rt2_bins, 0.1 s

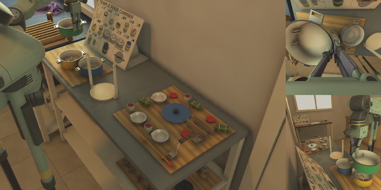R 792 233 1013, 1 0 -100, -33 -95 -1, 3. Base. Camera -318 -821 1742, 67 39 -63, 50 -87 0

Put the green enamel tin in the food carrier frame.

0 118 114 133 128 128 116 255 128 128 128
